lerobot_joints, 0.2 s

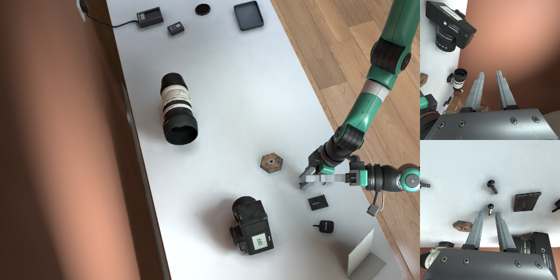R joints -37 22 42 -32 -49 73, 390 -28 16, 49 -14 -86, 29 96 1, 26. L joints -6 -13 91 -47 18 -14, 412 97 239, 94 -34 0, 17 47 86, 28. Torso joints 451. Base. Camera 664 862 1562, -3 -59 -81, -96 25 -15
{"right_j1.pos": -37.2, "right_j2.pos": 21.8, "right_j3.pos": 42.3, "right_j4.pos": -32.4, "right_j5.pos": -49.5, "right_j6.pos": 72.6, "right_grip.pos": 32, "left_j1.pos": -6.5, "left_j2.pos": -13.4, "left_j3.pos": 90.5, "left_j4.pos": -47.2, "left_j5.pos": 18.3, "left_j6.pos": -14.0, "left_grip.pos": 35, "t1.pos": 451.4, "forward.pos": 0.0, "left.pos": 0.0, "turn_left.pos": 0.0}

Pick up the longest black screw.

{"right_j1.pos": -37.3, "right_j2.pos": 23.0, "right_j3.pos": 40.0, "right_j4.pos": -32.6, "right_j5.pos": -49.3, "right_j6.pos": 73.0, "right_grip.pos": 0, "left_j1.pos": -6.4, "left_j2.pos": -13.3, "left_j3.pos": 90.5, "left_j4.pos": -47.6, "left_j5.pos": 18.3, "left_j6.pos": -13.7, "left_grip.pos": 35, "t1.pos": 451.4, "forward.pos": -0.1, "left.pos": 0.0, "turn_left.pos": 0.0}
